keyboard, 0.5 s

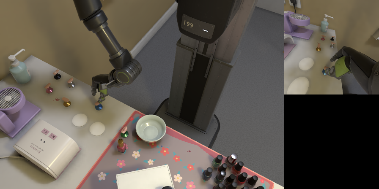R -170 810 578, -28 91 -30, -59 8 80, 18, tips 16 27 113, 18 72 113, 7 50 71, -12 46 63, -26 44 58. Camera 876, 0 81 59, 100 0 0

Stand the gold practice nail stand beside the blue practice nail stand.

> a28 r3 s1 k2 e19 j6
